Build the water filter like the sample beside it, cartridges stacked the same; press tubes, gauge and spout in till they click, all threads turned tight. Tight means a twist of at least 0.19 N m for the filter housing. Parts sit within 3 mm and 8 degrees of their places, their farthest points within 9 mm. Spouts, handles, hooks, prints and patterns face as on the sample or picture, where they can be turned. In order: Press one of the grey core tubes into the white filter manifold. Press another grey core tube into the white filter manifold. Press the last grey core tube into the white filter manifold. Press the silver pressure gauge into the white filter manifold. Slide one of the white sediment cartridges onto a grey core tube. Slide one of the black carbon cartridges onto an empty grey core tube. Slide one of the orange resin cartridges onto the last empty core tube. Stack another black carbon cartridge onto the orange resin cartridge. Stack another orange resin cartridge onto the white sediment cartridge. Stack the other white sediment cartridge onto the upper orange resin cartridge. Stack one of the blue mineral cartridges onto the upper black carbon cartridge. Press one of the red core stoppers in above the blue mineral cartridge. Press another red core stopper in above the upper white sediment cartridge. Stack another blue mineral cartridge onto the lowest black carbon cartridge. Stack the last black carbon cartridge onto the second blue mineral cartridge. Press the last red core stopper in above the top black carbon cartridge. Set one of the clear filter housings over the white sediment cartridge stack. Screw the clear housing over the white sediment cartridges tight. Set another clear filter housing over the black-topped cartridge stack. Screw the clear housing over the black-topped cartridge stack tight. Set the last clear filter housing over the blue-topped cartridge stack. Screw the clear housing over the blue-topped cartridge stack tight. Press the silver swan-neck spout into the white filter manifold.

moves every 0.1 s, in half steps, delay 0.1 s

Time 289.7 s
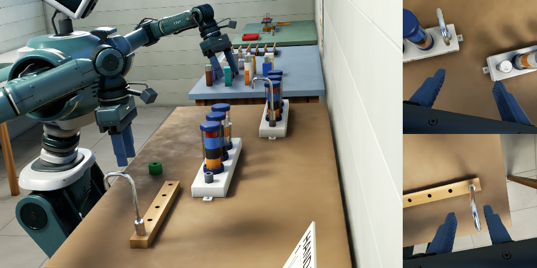C518 R451601522505600499480500402042e379566502 L519592697534591474439500420074e448560762

R500500500498500501497
hold
hold
hold
R502524499501504502497
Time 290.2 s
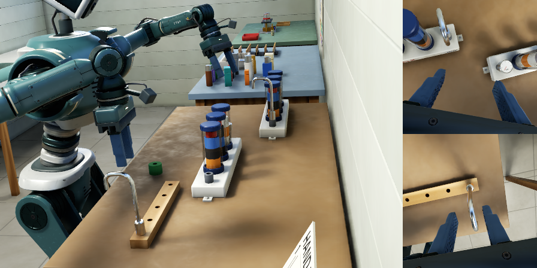C518 R451601522505600498480500402039e379566502 L519592697534591474439500420074e448560762

R503550497501506502490
R505570496500504500500
R504578498499502498495e490510502 Le501500502
R504574500
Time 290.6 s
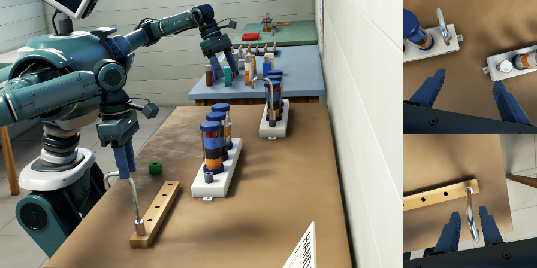C518 R452615522504600498477499403024e378567502 L519592697534591474439500420074e448560762

R504564500
R502550499
R502534499
R502516499
